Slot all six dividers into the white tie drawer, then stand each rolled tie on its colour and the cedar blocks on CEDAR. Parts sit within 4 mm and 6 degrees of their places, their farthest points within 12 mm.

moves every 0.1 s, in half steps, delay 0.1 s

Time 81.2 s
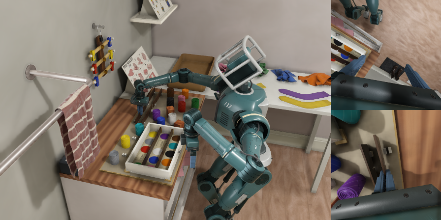C532 R459781690499600500403499525004e532721709 L528727514500600501508501400110e580703471

R512418445502466500500
R516432422502462500500
R520450407500462498500
R522462398500462498500
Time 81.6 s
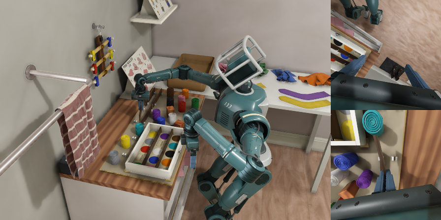C532 R462767675499600501400499499004e530716707 L528728514500600501508501400110e580703471

R524472396500462500500
R525480392500464500500
R525484390500464500500
R523488390500464500500
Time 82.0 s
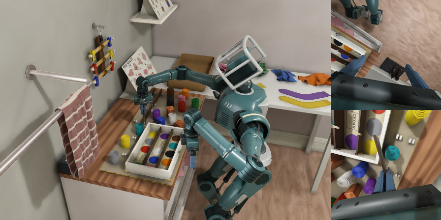C532 R467762652499600501404499472004e524714700 L528727514500600501508501400110e580703471

R523492390500464500500
R525496390500466500500
R525498390500466500500e472490434
R525500390500464500500
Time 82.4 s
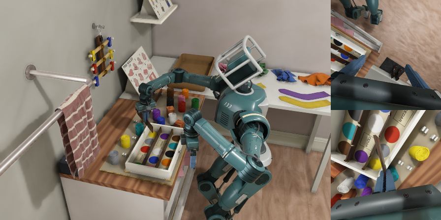C532 R472761629499600501414500449004e518713687 L528728514500600501508501400110e580704471

R523504390500464500500
R523506390500464500500
R525510392500464500500
R525512392500464500500
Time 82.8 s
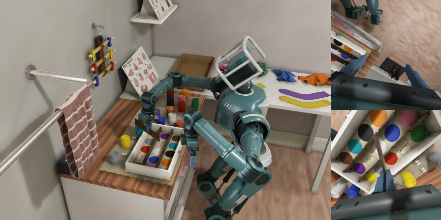C532 R477762605499600501431500428004e514713670 L528727514500600501508501400110e580704471

R523516392500464502500
R521518394500462502500
R521522403500462502500
R521526413500462500500
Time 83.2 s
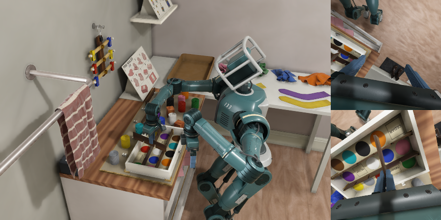C532 R482766583498600502453500412004e513714651 L528728514500600501508501400110e580704471

R516528432500466500500
R509526460500474500500
R503518483498484500500
hold
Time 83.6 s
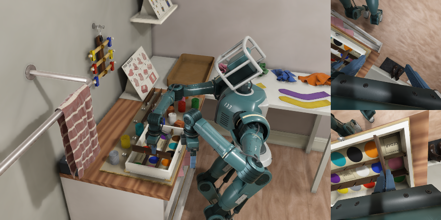C532 R484771573497600501471500404004e515717642 L528728514500600501508501400110e580704471

hold
R500500500
hold
R500502500
R502506500
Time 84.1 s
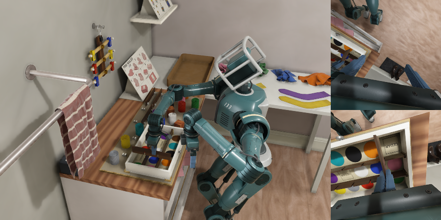C532 R484771573497600500472500404004e515717642 L528728514500600501508501400110e580704471

R504510499
R502512500
R502508500
R504504499
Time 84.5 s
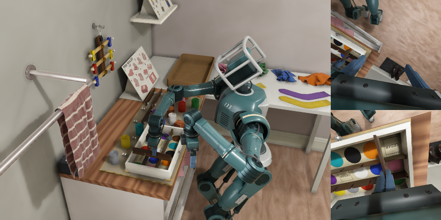C532 R485774573497600501472500404004e515718642 L528728514500600501508501400110e580704471

R504504499500500498500
R500510500499500494500
R498516500499500494500
R498524500
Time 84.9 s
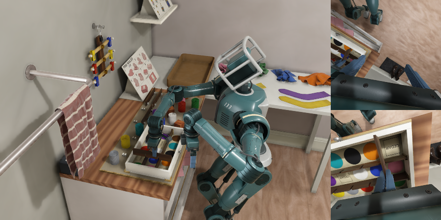C532 R485776573500600500472500404004e515719641 L528728514500600501508501400110e580704471

R500532500
R500538500
R500540500
R500542500
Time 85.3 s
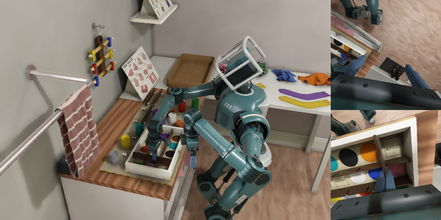C532 R485783573500600500472500404004e515723641 L528727514500600501508501400110e580704471

R500536500
hold
R500506500
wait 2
R500500500
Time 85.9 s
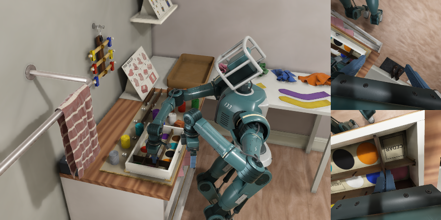C532 R485786573500600500472500404004e516725641 L528728514500600501508501400110e580704471

hold
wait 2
R500500500500500500511
hold
hold
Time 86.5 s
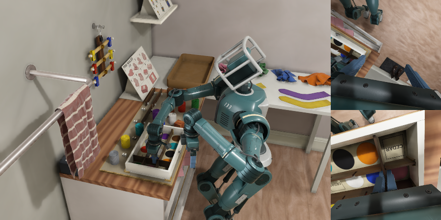C532 R485787573500600500472500404015e516725641 L528728514500600501508501400110e580704471

hold
R500492500
R500470500
R499446504500504500500
R499430516500512500500
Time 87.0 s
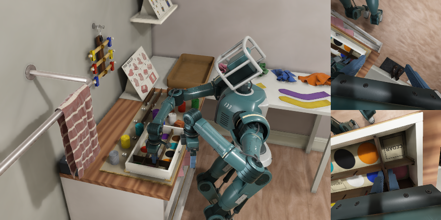C532 R485783573500600500472500404015e515722642 L528728514500600501508501400110e580704471

R499434539500520500500
R499452573500528500500
R500472600500532500500
R502486611500532500500
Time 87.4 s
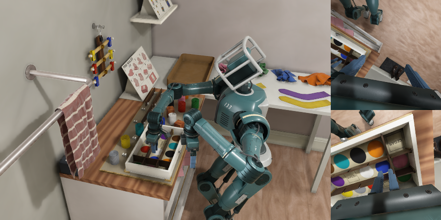C532 R485770584500600500456500410015e513717657 L528728514500600501508501400110e580704471

R503492613500530498500
R501494614500528498500
R501496614500528500500
R501496614502526500500
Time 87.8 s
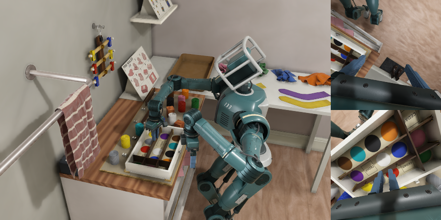C532 R485769608500600499438499422015e516717680 L528728514500600501508501400110e580704471

R500498612502526500500
R500500612502524500500
R501502614500524500500
R501500614500524498500
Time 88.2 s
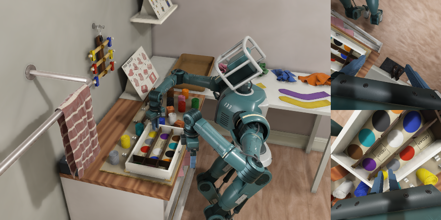C532 R485768632499600500424499434015e524717699 L528728514500600501508501400110e580704471

R502500611500526498500
R502502611502524500500
R501502614502524500500
R501502614500524500500
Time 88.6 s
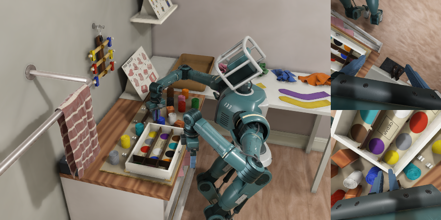C532 R485768656500600500414500449015e536717714 L528728514500600501508501400110e580704471

R500504612500526500500
R500504612502524500500
R500504612502524500500
R501504614500524500500
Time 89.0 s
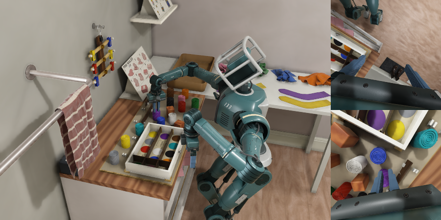C532 R486769677500600500407500464015e545718722 L528727514500600501508501400110e580704471

R501504614500526500500
R501504614500526500500e543492525
R500506612500526500500
R500506612502526500500
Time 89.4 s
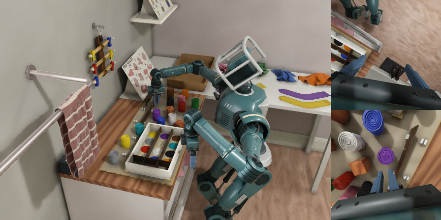C532 R486770704500600499401500484015e558717729 L528727514500600501508501400110e580704471

R501508614502526500500
R499506614500528500500
R498508612500530502500
R498508610502532502500
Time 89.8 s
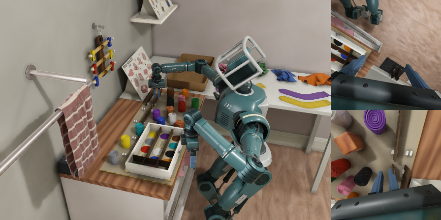C532 R486771725500600499400500501015e561717731 L528728514500600501508501400110e580704471

R500508600502532500500
R501508571500528500500
R499506539500522500500
R499502514
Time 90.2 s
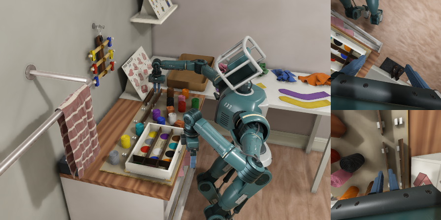C532 R487773746500600499403500525015e559718730 L528727514500600501508501400110e580704471

hold
hold
R498536500
R498568500502500500500
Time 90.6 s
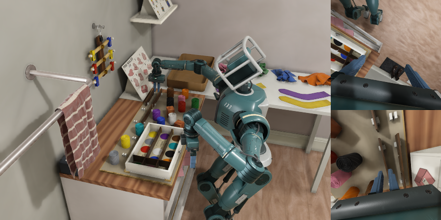C532 R486774747500600500404500528015e559718730 L528727514500600501508501400110e580704471

R500576500
R500560500
R500534500
hold
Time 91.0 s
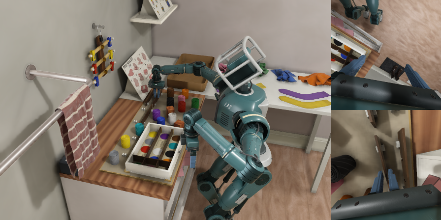C532 R486788748500600501404500528015e558722729 L528727514500600501508501400110e580704471

R500500500
hold
R500500500500500500485
hold
hold
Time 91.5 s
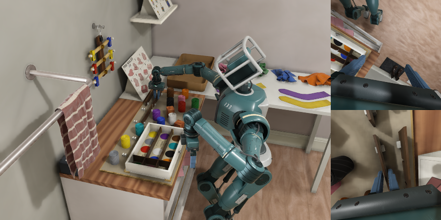C532 R486788748500600501404500528009e558722729 L528728514500600501508501400110e580704471

hold
R500496500
R500474500
R499450496500496500500
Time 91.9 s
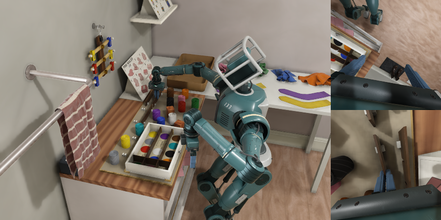C532 R486788748500600501404500528004e558721729 L528728514500600501508501400110e580704471

R501434473500484502500
R504432446500470500500
R508442419502464500500e518480509
R508456401500462500500
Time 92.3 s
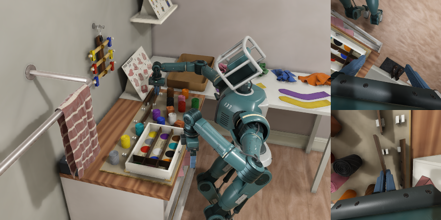C532 R486776742499600501401499517004e561718731 L528727514500600501508501400110e580704471

R509470393500464500500
R508478389500466498500
R508484387500466498500
R507488385500466498500
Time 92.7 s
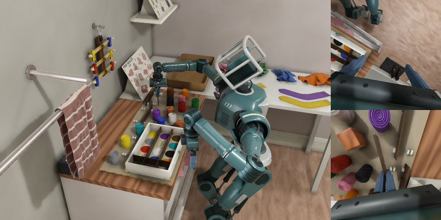C532 R488768717499600502401499488004e561716731 L528728514500600501508501400110e580703471

R508490387500468500500
R508492387500468500500e465496486
R508494387500468500500e458492483
R508496387500470500500
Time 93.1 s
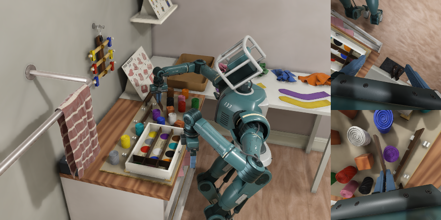C532 R490766693499600502407500464004e554716728 L528728514500600501508501400110e580704471

R508498387500470500500
R508498387500470500500
R508500387500468498500
R508502387498468498500
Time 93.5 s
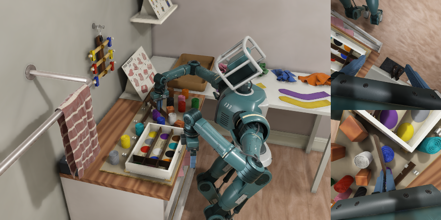C532 R491766669498600503417500444004e542716720 L528727514500600501508501400110e580704471

R508504387498468500500
R508504387500468502500e438496438
R508506387500468500500
R508506387500468500500
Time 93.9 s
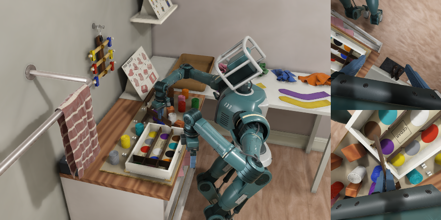C532 R493767645498600502432500426004e529716706 L528728514500600500508500400110e580704471

R508510387500466500500
R506510389500464500500
R508514397498462500500
R506516409498464502500
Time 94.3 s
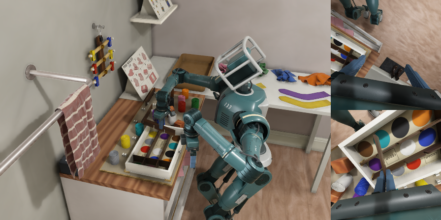C532 R494768621498600502453501412004e519718689 L528727514500600501508500400110e580704471

R505514438500470502500
R502510465500478500500
R500506488
hold
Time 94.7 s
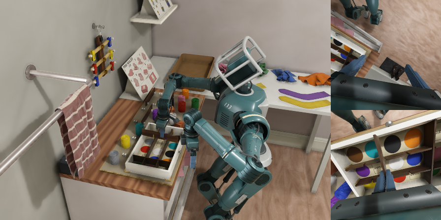C532 R495771610497600501471501404004e516719681 L528728514500600501508501400110e580704471

R500500500
hold
hold
R502508500500498500500
R502516500498498500500
